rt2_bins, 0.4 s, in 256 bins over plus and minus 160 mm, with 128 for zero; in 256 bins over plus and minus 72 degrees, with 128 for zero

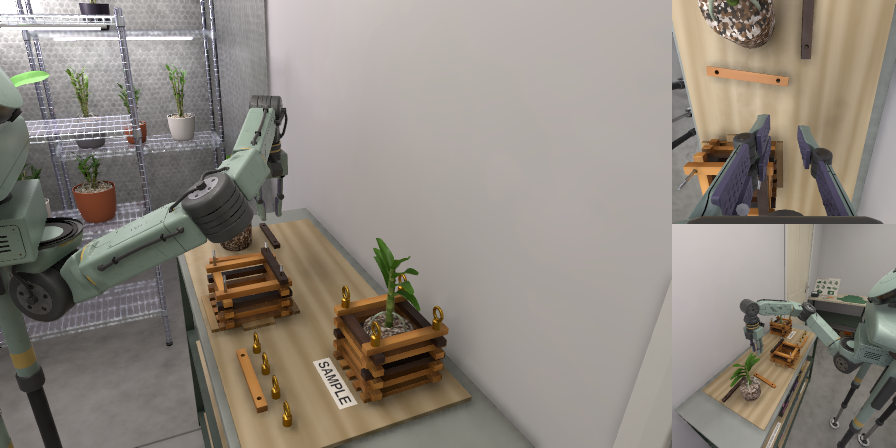R 690 161 991, -1 0 -100, 100 -1 -1, 30. Base. Camera 396 -921 1454, 37 84 -41, 92 -39 2

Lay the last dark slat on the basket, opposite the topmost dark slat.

0 146 202 98 128 128 128 190 128 128 128
